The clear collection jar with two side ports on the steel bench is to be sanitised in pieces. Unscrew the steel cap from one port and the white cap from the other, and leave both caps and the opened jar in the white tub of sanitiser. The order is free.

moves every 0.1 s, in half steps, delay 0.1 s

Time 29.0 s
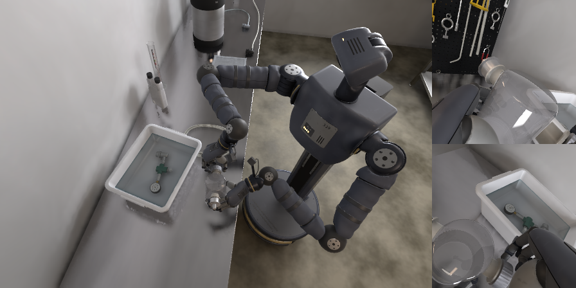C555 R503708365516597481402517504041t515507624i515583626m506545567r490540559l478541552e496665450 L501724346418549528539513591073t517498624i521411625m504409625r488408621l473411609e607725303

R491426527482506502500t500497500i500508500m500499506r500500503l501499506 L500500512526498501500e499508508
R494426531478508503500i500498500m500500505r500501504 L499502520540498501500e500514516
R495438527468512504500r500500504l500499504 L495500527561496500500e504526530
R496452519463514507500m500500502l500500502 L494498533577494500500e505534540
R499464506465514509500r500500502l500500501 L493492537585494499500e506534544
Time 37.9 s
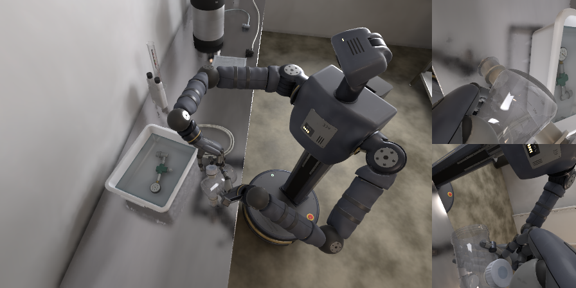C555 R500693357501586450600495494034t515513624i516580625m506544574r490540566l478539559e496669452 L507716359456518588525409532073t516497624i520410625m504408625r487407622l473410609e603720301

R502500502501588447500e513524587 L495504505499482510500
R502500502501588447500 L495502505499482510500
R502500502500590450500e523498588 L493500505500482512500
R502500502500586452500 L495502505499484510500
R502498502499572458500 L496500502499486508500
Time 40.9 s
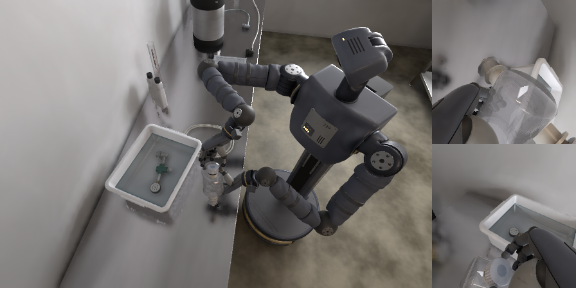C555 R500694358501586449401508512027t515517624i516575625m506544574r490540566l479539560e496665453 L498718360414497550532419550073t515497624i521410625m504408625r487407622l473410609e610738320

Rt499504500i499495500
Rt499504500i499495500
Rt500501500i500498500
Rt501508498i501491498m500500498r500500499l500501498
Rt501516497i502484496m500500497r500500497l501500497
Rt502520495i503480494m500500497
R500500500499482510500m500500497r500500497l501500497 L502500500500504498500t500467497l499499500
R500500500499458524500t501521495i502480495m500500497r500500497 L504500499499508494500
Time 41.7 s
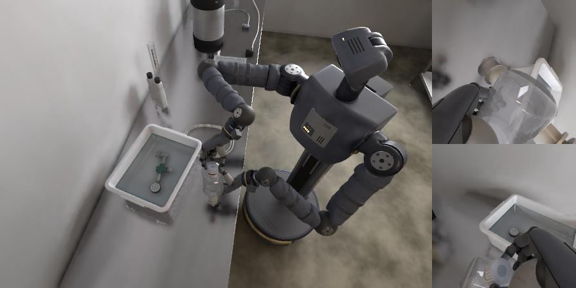C555 R500694358501586449401507510021t515521624i515570625m506544571r490540563l479539557e496665455 L498718360414497550532419550073t515497624i521410625m504408625r487407622l473410609e610738319

R500498502499436538500i502480495m500500497l501500498 L508498499499512492500
R500498502498420549500m500500497r500500497l500500498 L508498499501516490500l500502501
R500500502499412553500e526512595 L510498499500518488500e495476462
R502498502499412553500m500500497r500501497l500500498 L510496499499518490500e493474463
R502498500500422546500 L508496497499516492500
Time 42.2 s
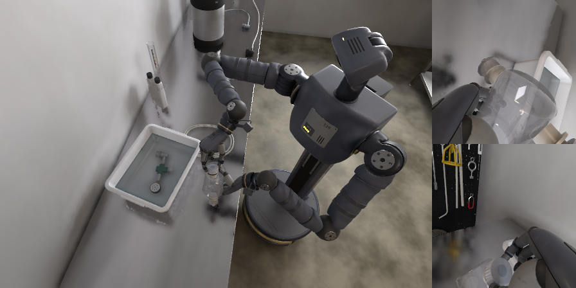C555 R500694358501586449422469446021t516522624i515571625m507544567r490540559l479539554e502668476 L500718360421504561531416545073t514497624i521410625m504408625r487407622l473410609e609733311

R500500500499434538500t500520495m500500497r500501498l500501498e519486542 L506498497501514492500e496490486
R500500500498440533500 L505498495501512492500e496484482
R500500500498448529500 L506496497499510494500
R498500500499458522500m500501499r500501499l500501499 L504496498499508494500t502467498l500501500
R498500500501464520500 L504498498499508496500
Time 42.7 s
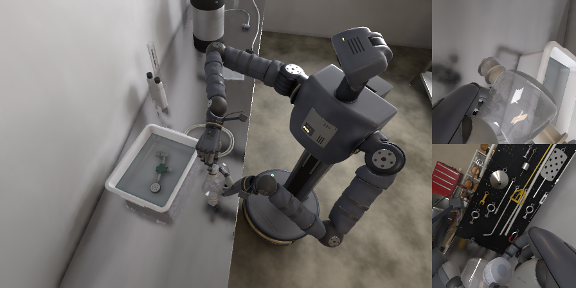C555 R500694358501586449477451416020t516522624i515571625m507544564r490541557l478540552e505663483 L502718360429509570530414541073t514497624i521410625m504408625r487407622l473410609e608729307

R500500500499466520500 L504496498499508496500
R500500500499466520500r499502499l500501499 L504498498499508496500m500510499l500502501
R500500500501462522500 L504498498501508496500
R500500500502454528500e490528481 L504498498501508494500
R502500500500448530500 L506498497499510494500t502467497l500501500
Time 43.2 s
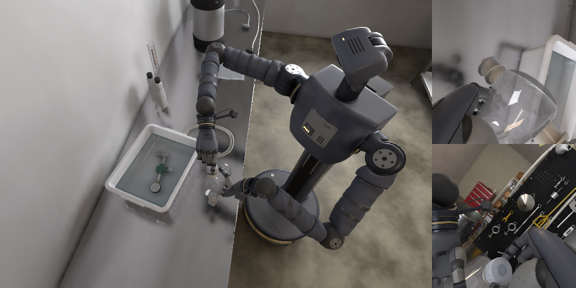C555 R500693358501586450516450415021t516522624i514571625m507545563r490543556l478542551e503667480 L503717360435511575530413539073t515497624i521410625m504408625r487407622l472410609e607727305

R502500500498444533500 L505496495499512494500
R500500500499430540500e480516450 L505496495501514492500
R500498500498416549500 L507496495501516490500e490482485
R500498500499410553500 L507496493500516488500e490476485
R502500500499410555500 L509496493500518488500t500467497l499499500
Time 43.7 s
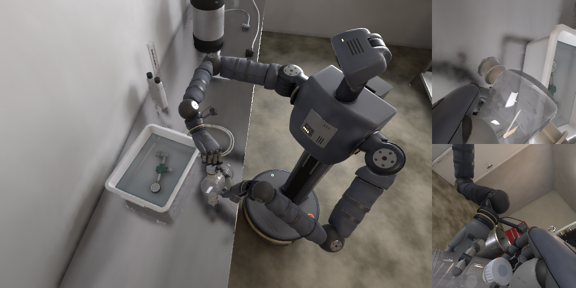C555 R500693358502586449579467448021t515522624i514571625m507545563r490543556l478542550e498670464 L505717359446516583528411535073t516497624i521410625m504408625r487407622l473411609e604722301

R502500502499410555500 L509498493500518488500
R500498502501410554500 L507494493500518488500
R500498502501410554500e496464418 L507494495500518488500
R500500500501412552500 L507496495501518490500e485482496
R502500500500426544500e503472447 L505496495499514492500
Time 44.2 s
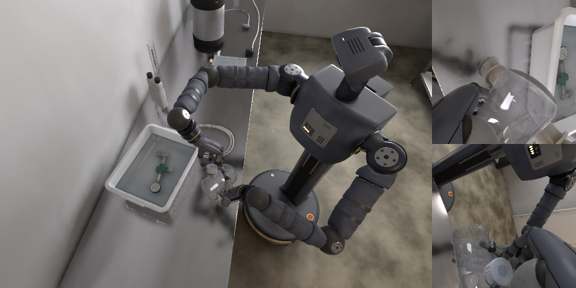C555 R500693358502586449594515529021t514522624i515571625m507545563r490543556l478542550e496664443 L508716358463520591523407530073t516497624i521410625m504408625r487407622l472410609e601716299

R500500502500444534500 L504498498499510492500
R501492504501468520500 L502496500499506496500
R501492506
hold
R500498502500500500500
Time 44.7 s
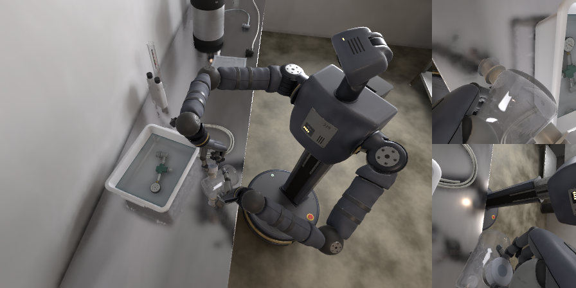C555 R500692358502586450573533559021t514522624i515571625m507545563r490543556l478542550e496661438 L509716358470522593521407529073t516497624i521410625m504408625r487407622l472410609e599715299

hold
hold
R500480512
R499458526500506500500 Lt500468497l501500500
R490446536500528498500e501476538
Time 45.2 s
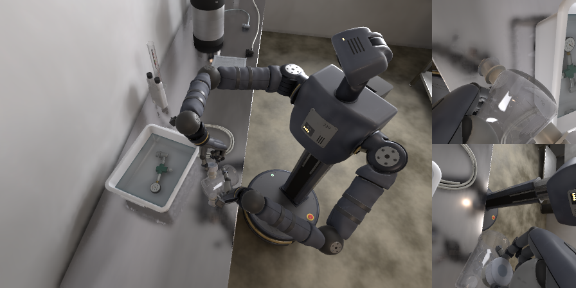C555 R500689360502586450574533559021t514522624i515571625m507545563r490543556l478542550e496659440 L509716357470522593521407529073t516497624i521410625m504408625r487407622l472410609e599715299

R480450535499554496500e503472554
R465476523501570494500
R452504506501576492500 L498498498500502502500
R449520494500580488500 L495498489497510510500
R452524490500580486500e502510534 L489500479497518523500
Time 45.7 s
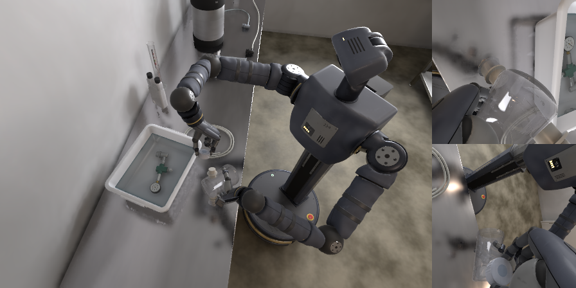C555 R490682366479587456596528509021t514522624i515571625m507545563r490543556l478542550e497658452 L509716357471521593523407528073t516497624i521410625m504408625r487407622l473409609e599715299

R458526489498578482500e502508530 L487500473495528537500
R462524489493578481500e502512532 L486498472490534548500
R461526491493578479500e502518530 L486496470485536556500
R459528491491576475500e504514532 L486496472484536561500
R459530491489574473500e504518530 L487496473482532563500
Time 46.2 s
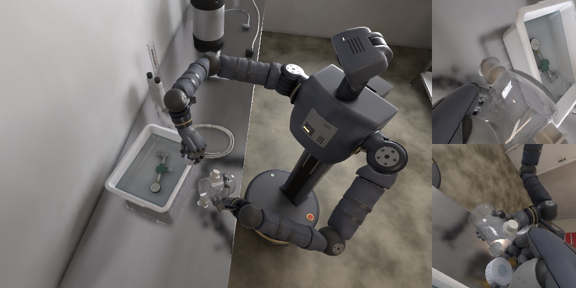C555 R478690363469592474579509440021t514522624i515571626m507545563r490543556l478542550e497661460 L505716350491522597566428522073t515497624i521410625m504408625r487407622l473409609e602717299

R459528491484574472500e504520530 L489496475478528565500
R459532491482574470500e506520533 L491494475474526566500
R455534494480572468500e506520530 L493494477472522566500
R453540494476568467500e505520526 L493494477468516565500
R451546492471566465500 L493494475466512563500
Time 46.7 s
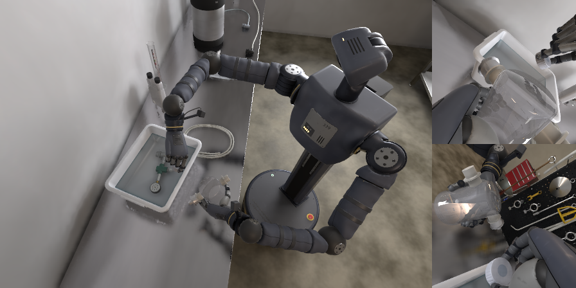C555 R466699361481595477521481404021t514522624i515571626m507545563r490543556l478542550e499666468 L502715343496540591598484512073t515497624i521410625m504408625r487407622l473409609e604721300

R451554494472558469500 L493494475467508557500
R453556494475546475500 L493494477470506548500
R459550493484526486500 L493498479475502538500
R467540494 L493496481481500527500
R481522496500502500500 L498498488490500513500
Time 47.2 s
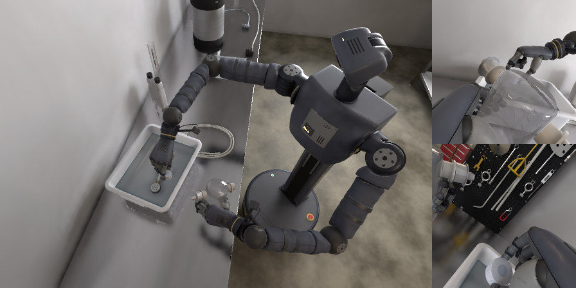C555 R454713359490593464476462411021t514522624i515571625m507545563r490543556l478542550e499674468 L499715336478559578595531504073t515497624i521410625m504408625r487407622l473409609e607724301

hold
hold
hold
hold
hold
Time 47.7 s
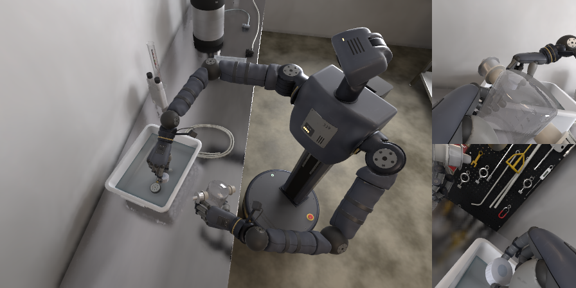C555 R452714359490593464475463411021t514522624i515571625m507545563r490543556l478542550e499674468 L499715335476560576594534503073t515497624i521410625m504408625r487407622l473409609e608724301

R502526500
R502552500
R502570500e501528494
R500574500500502500500e501526492
R502568500e501530490
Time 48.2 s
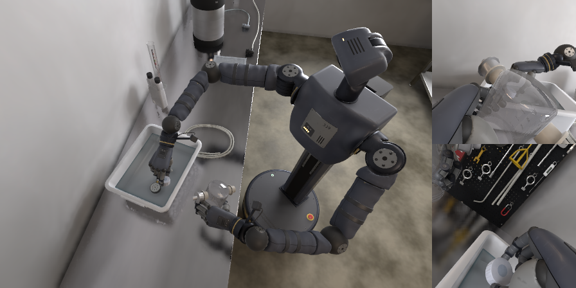C555 R452726359490593464475463411021t514522624i515571625m507545563r490543556l478542550e499680466 L499715335476560576594534503073t515497624i521410625m504408625r487407622l473409609e608724301

R504554498e501526490
R502536498t502521495i503478494 L500498500500500502500t499467497m501510499r501506500l499500500
R500524500
R500512502
hold
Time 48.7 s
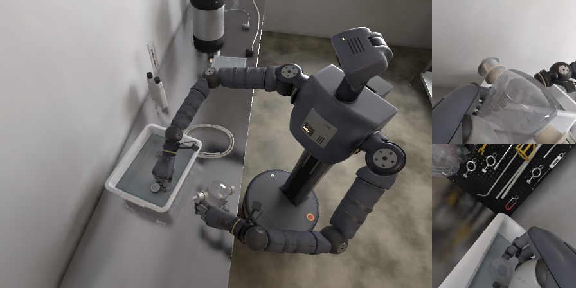C555 R452738358490593464475463411021t514522624i514571625m507545563r490543556l478542550e500685465 L499715335475560576594535503073t515497624i521410625m504408625r488407622l472410609e608724301

hold
hold
Rt502518496i503481495r500500501l500500501
R500498500t501507499i501493499m500499504r500500503l501498502
Rt501494500i501506500m500500506r500498507l501497505
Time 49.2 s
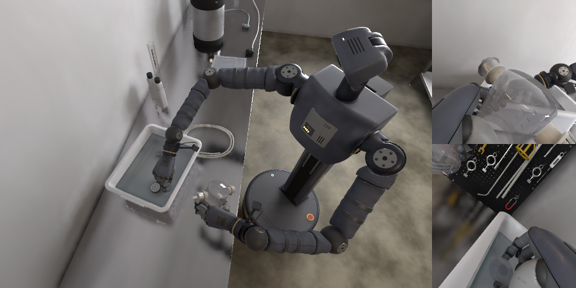C555 R452738358490593464475463411021t515522624i515571625m507545563r490543556l478542551e500685465 L499715335475560576594535503073t515497624i521410625m504408625r488407622l472410609e608724301

Rt500490500i500511500m500498508r500498508l501498507
Rt500489500i500512500m500499507l501499506
Rt500493500i500508500m500500505r500498503
Ri500502500r500500502
Rr500500501l500500501
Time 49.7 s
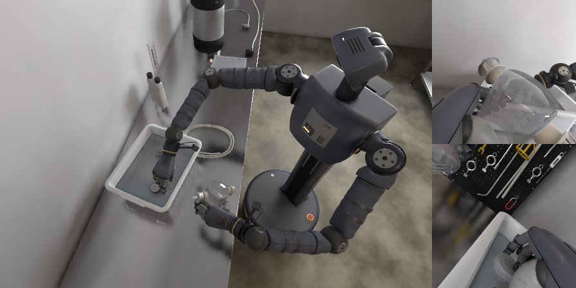C555 R452738358490593464475463411037t515511624i515583626m507543573r490540565l479539559e500685465 L499715335475560576594535503073t515497624i521410625m504408625r488407622l472410609e608724301

Rr500500501
Rt500501500
R502486500
R502462500
R500432500
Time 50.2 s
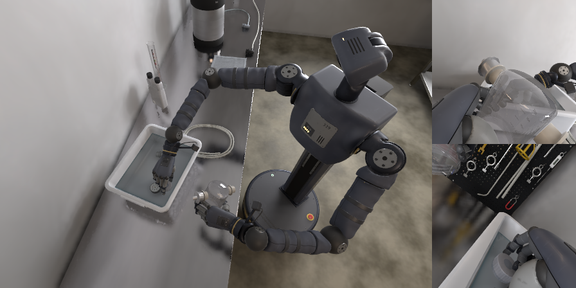C555 R453736358490593464475463411037t515511624i515583626m507544574r490540566l478539559e499683466 L499715335475560576594535503073t515497624i521410625m504408625r488407622l472410609e608724301

R502404500
R513388492502498504500e495438505 Lt501467498
R532384480509492509500e494430497
R550390467516484516500e496430482 L502498500
R567400455523480521500
